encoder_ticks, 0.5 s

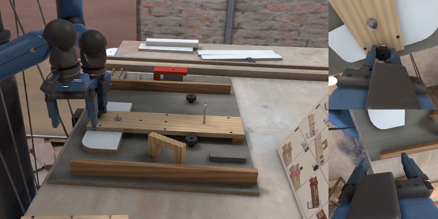R joints -13 -17 133 0 -113 -95, 320 -160 948, 6 2 -100, 95 31 6, 90. L joints -44 -16 118 0 -102 30, 261 38 868, 0 0 -100, -24 -97 0, 37. Torso joints 758. Base. Camera 829 -846 1411, -32 83 -46, 93 37 2
1901,1858,3560,2049,767,966,90,1544,1865,3389,2050,890,2391,37,758,0,0,2048

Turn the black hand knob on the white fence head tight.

1901,1858,3560,2049,767,966,90,1544,1865,3389,2050,891,1619,27,758,0,0,2048
